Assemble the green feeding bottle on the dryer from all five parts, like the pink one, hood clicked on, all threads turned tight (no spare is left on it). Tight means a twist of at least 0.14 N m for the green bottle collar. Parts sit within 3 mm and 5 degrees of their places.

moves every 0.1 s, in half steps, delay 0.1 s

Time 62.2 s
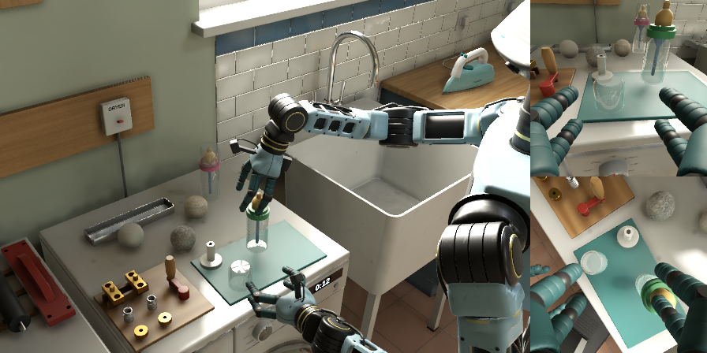C533 R498684499459591490483504599068t519458631i519542631m481542631r481458631e589654535 L511715464448520583585499553076t519546631i519454631m481454631r481546631e595691367

R499572457489480545500 L501498499
R498580459489480545500
R497582457489482548500
R496584460489482548500
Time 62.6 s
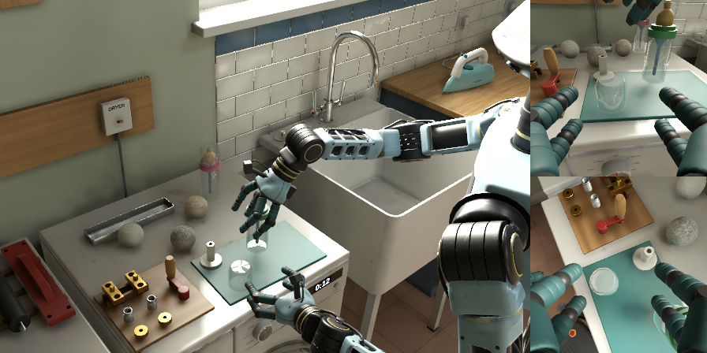C533 R497695492440577480472503596068t519458631i519542631m481542631r481458631e598666537 L511714464448520583584500554076t519546631i519454631m481454631r481546631e595690366

R498584459491482546500
R499578463492482542500
R499566469494486538500
R501546480494490527500
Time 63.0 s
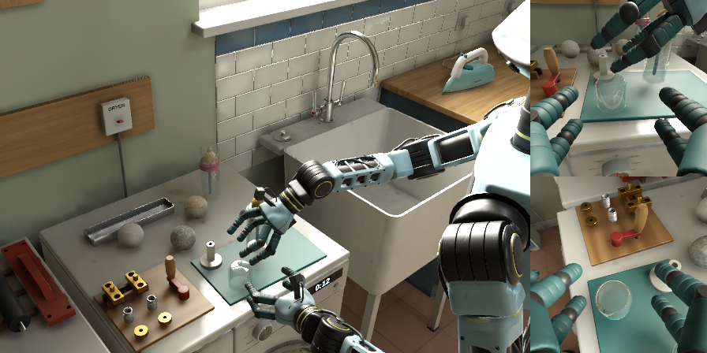C533 R496707485426560470462500592068t519458631i519542631m481542631r481458631e606675535 L511714464447520583584500554076t519546631i519454631m481454631r481546631e595690366

R502526490
hold
hold
hold
